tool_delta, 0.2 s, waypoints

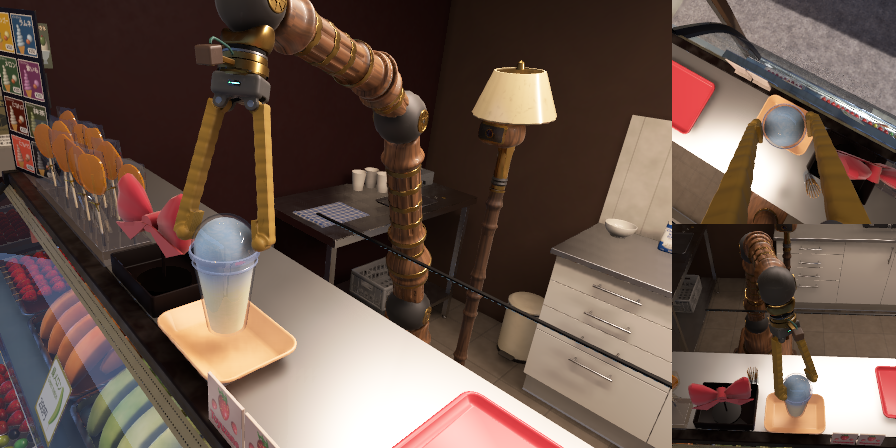R -135 270 601, -6 95 -30, -98 0 19, 89. Camera 466, 3 38 93, 100 -8 0

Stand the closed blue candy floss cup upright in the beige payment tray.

R496500513500500500491
